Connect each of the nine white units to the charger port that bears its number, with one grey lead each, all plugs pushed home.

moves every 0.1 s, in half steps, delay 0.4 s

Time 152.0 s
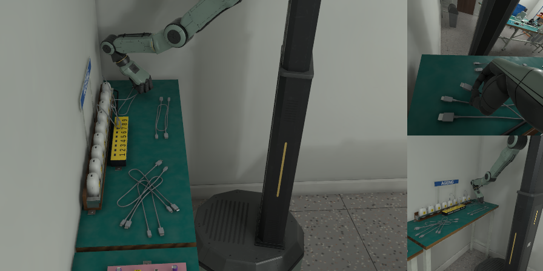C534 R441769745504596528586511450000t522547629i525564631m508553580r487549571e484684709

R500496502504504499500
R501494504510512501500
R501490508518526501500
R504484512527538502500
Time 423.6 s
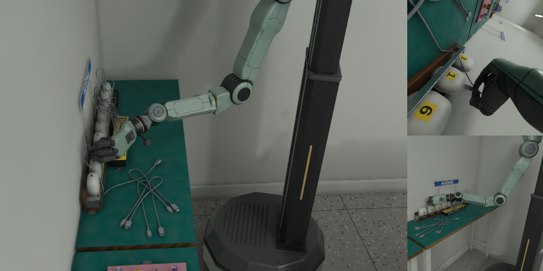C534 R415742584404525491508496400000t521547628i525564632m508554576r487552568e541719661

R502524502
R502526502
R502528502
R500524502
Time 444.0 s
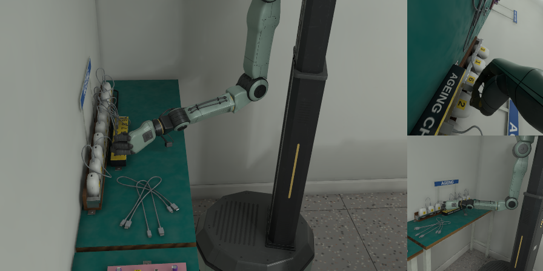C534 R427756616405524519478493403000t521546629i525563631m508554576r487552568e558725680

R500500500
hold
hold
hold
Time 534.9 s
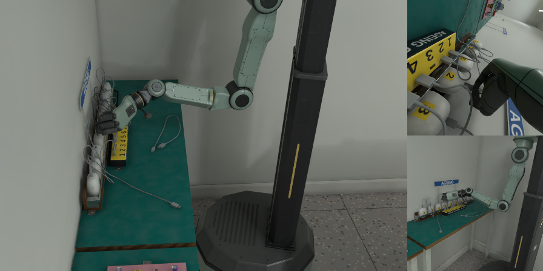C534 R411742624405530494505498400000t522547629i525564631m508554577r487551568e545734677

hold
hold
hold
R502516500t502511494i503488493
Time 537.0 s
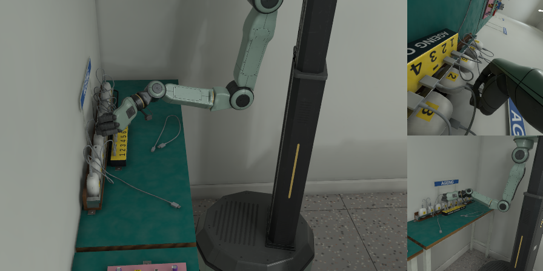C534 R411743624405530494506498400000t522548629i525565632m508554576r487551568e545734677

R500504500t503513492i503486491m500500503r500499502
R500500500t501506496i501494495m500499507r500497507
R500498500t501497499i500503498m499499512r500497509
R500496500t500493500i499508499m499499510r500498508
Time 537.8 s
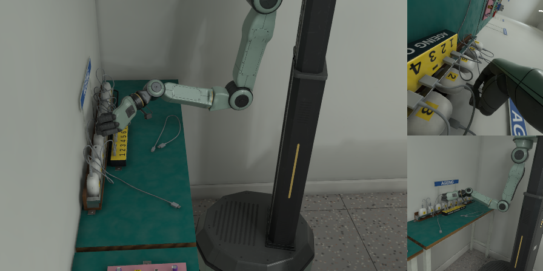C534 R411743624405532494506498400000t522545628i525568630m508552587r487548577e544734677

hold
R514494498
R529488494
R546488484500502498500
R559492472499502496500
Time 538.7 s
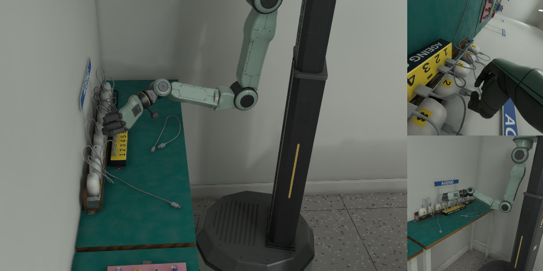C534 R423741619406535495505498400004t522539629i524574630m508552590r487548580e552735678

R556510448489512465500
R557512444487512461500
R558516438486514457500
R561520431485516452500
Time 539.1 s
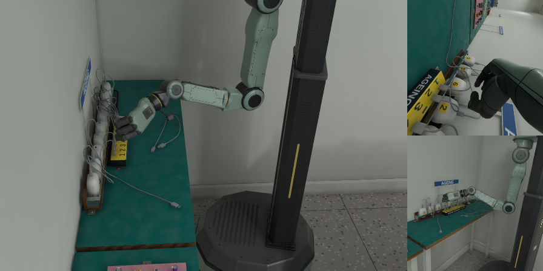C534 R436743609416554499495490401004t522539629i524574630m508552590r487548580e556735679

R563524429483518448500
R563528429483518448500
R559530429483518446500
R557532432483518446500
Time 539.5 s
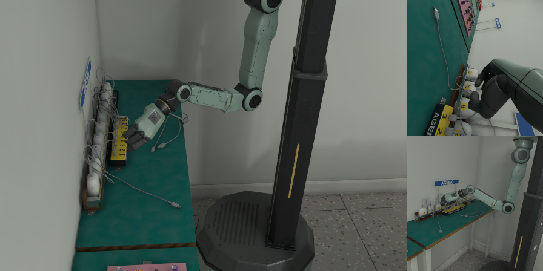C534 R448747597435576501481485403004t522539629i524574630m508552590r487548580e552735675

R554534434483520446500
R550536439481520446500
R547538441481518448500
R543542446483518448500
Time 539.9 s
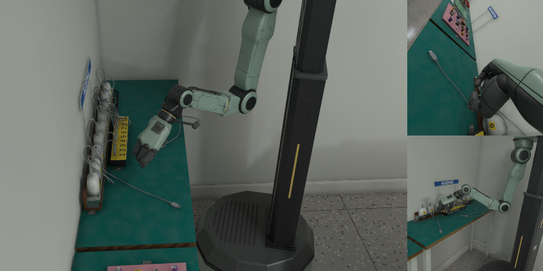C534 R464754581471596497460485409004t522539629i524574630m508552590r487548580e546734668

R537540457483516452500
R523530475487512465500
R509518489491508481500
R503508495495504491500
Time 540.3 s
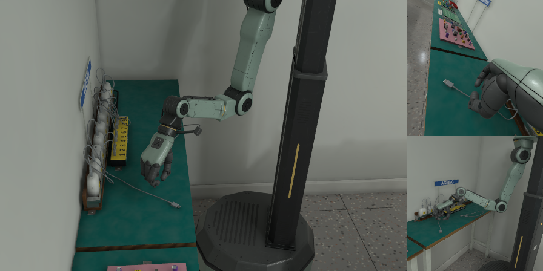C534 R477765565514598484441495419004t522539629i524574630m508552590r487548580e541732662

R502504498497502494500
R500502498
R500502500
hold
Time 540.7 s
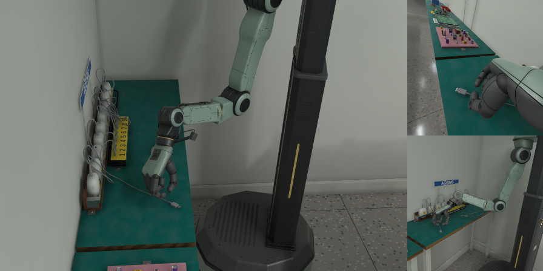C534 R480768562527594478437500423004t522539629i524574630m508552590r487548580e540732661

hold
R500500500
hold
hold
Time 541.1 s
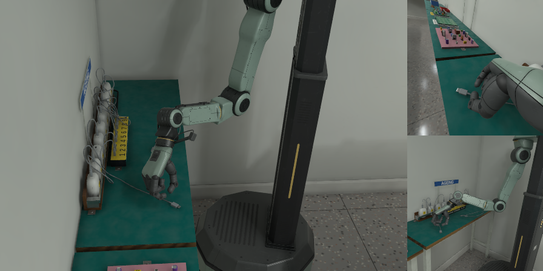C534 R480768562528593478437500423004t522539629i524574630m508552590r487548580e540732661

R501504496501494496500
R503510492505488493500
R501516492505488495500
R501522494504490497500
R506524497
R506522499
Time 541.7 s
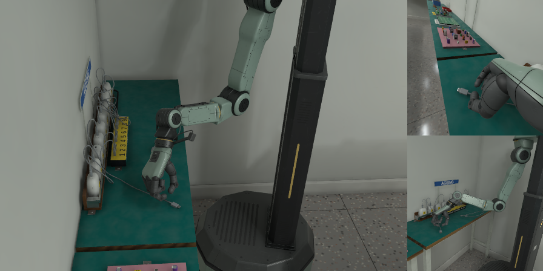C534 R481770562531593481440503420004t522539629i524574630m508552590r487548580e538731659

R504518497
R504512497
R502506500
hold
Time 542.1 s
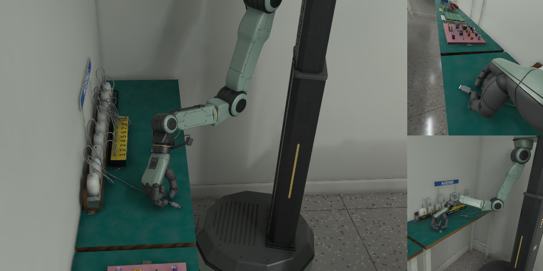C534 R482775561533593484444505417004t522539629i524574630m508552590r487548580e537730658

hold
Rt500504500i500497500
Rt500506500i500496500
Ri500496500
Rt500503500i500496500
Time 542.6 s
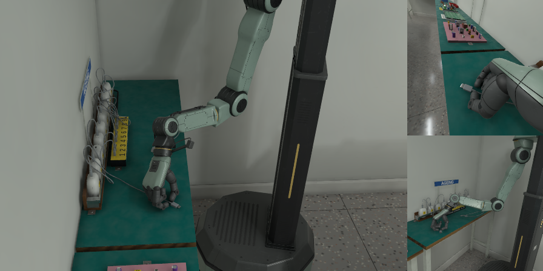C534 R482776560533593483444505417004t522539629i524574630m508552590r487548580e537730658

Rt500502500i500496500
Rt500503500i500496500
Rt500503500i500495500
Rt500504500i501495500
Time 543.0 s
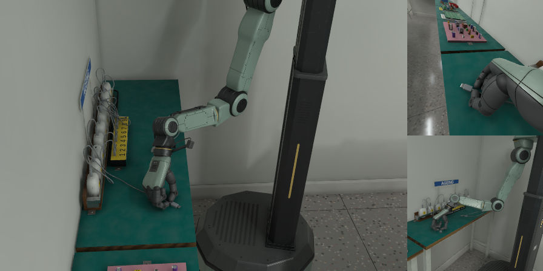C534 R482776560533593483444505418000t522545629i524569630m508552590r487548580e537730658

Rt500500499i500499499
Rt501504498i501496498m500500497r500500498
R500498500t501505497i501495497m500500496r500500496
R500494500
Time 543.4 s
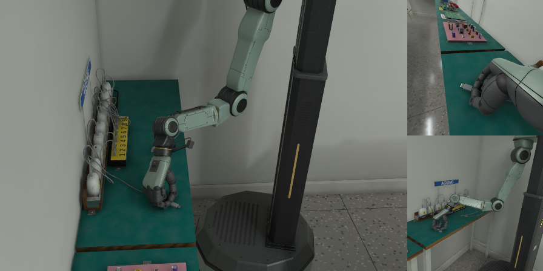C534 R482776560533593483444505418000t522548629i525565631m508552590r487548580e537730658

R496488501m500500496r500500496
R492480503m500500496r500500497
R491478505m500500496r500500497
R493478505m500500496r500501497
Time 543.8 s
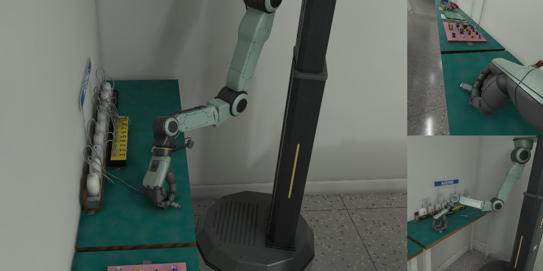C534 R482775560533593483444505417000t522547629i525565631m508552586r487548576e537730658

R494482503
R496488501m500500497r500501497
R496494501
Rm500501498r500501498
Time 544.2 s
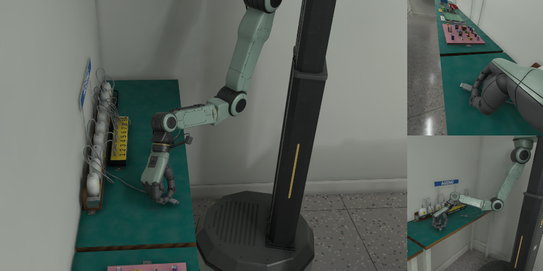C534 R480771561533593483444505418000t522547629i525565631m508552581r487549573e536730658

hold
hold
R499488504503498508500
R493476511505494520500
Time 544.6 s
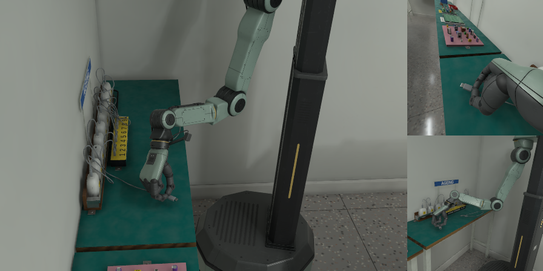C534 R480770562533593483444505418000t522547629i525565631m508553578r487550569e535730658

R482464529507490533500m500501499r500501499
R470456548510486545500
R462456562511486549500
R455460571511486549500t501506497
R450464575513486549500t501507497i501494497
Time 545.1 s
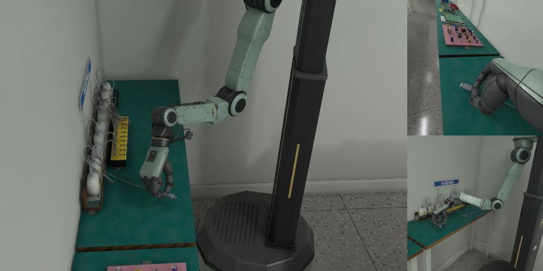C534 R478766564523596487446501416000t522547629i525565631m508553577r487550569e537731659

R446466578513486549500t501508496i501493496m500500499r500500499
R446468580513486551500i502492496
R446470580511486551500t501509495i502491495
R444472580511486549500
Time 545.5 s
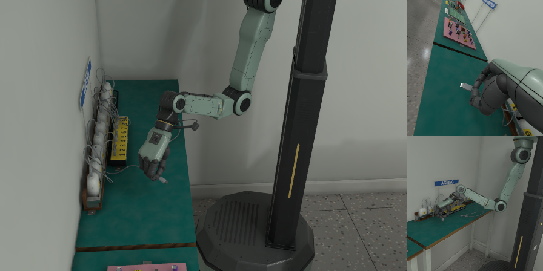C534 R467757578487599495457489410000t522548629i525565631m508554577r487551568e543733666

R442476580513486549500
R444480578513486549500
R447482574511486549500
R452484565510488545500
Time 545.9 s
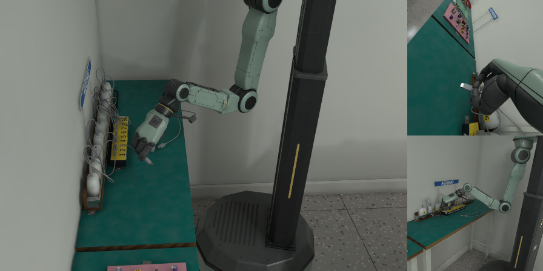C534 R452748598447585499475483405000t522548629i526565631m508554576r487551567e551735675

R457488556509490539500
R460492550509490535500t501508496i501492495
R464496545507492533500t501505497i501495497
R469500537507492533500t501504498i501496498
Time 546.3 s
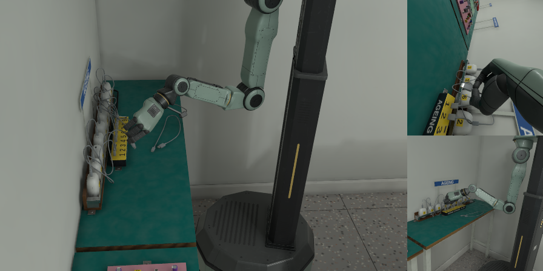C534 R439743615420561498491485402000t522548629i525565631m508554576r487551567e558735680

R473502528508492531500
R480502517507494523500m500500501r500500501
R489502508504498514500
R494502503501500508500
